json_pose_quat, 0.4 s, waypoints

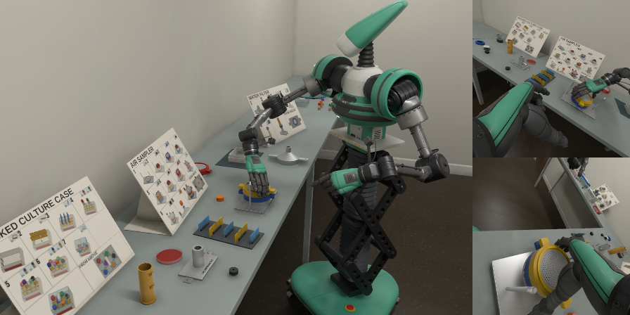R 497 -5 56, 7 -2 -100, 6 100 -1, 96, tips 15 -25 115, 21 119 116, 4 119 118, -13 120 113, -28 116 93. L 378 290 181, 0 -82 -57, -100 0 0, 68, tips 15 9 124, 15 -103 124, 6 -44 74, -10 -40 66, -21 -39 60. Base. Camera 1244 1450 828, -38 -85 -36, -91 41 -1
{"right": {"position": [0.497, -0.005, 0.056], "rotation": [0.036, 0.030, 0.999, -0.008], "gripper": 0.096, "thumb": [0.015, -0.025, 0.115], "index": [0.021, 0.119, 0.116], "middle": [0.004, 0.119, 0.118], "ring": [-0.013, 0.120, 0.113], "little": [-0.028, 0.116, 0.093]}, "left": {"position": [0.378, 0.290, 0.181], "rotation": [0.328, 0.625, -0.627, 0.330], "gripper": 0.068, "thumb": [0.015, 0.009, 0.124], "index": [0.015, -0.103, 0.124], "middle": [0.006, -0.044, 0.074], "ring": [-0.010, -0.040, 0.066], "little": [-0.021, -0.039, 0.060]}, "base": [0.000, 0.000, 0.000]}

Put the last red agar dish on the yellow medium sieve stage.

{"right": {"position": [0.498, -0.005, 0.101], "middle": [0.004, 0.119, 0.117]}, "left": {"thumb": [0.014, 0.010, 0.124], "index": [0.015, -0.104, 0.124], "ring": [-0.010, -0.040, 0.065]}}
